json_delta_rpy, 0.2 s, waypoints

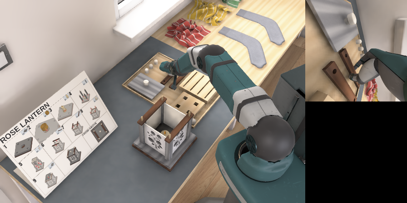R -78 -716 19, -48 -23 -85, 43 -90 0, 8, tips 15 30 124, 15 62 125, 7 44 68. Base. Camera 525 269 1197, -29 -57 -77, -89 46 -1

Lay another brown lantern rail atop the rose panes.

{"arm": {"position": {"x": 0.5, "y": 0.6, "z": 1.5}, "rotation": {"roll": 0.3, "pitch": 0.0, "yaw": 0.0}, "grip": 0.00, "thumb": {"thumb_x": 1.0, "thumb_y": 9.0, "thumb_z": -2.0}, "index": {"index_x": 1.0, "index_y": -10.0, "index_z": -3.0}, "middle": {"middle_x": 0.0, "middle_y": 0.0, "middle_z": -2.5}}, "base": {"forward": 0.1, "left": 0.0, "turn_left": 0.0}}
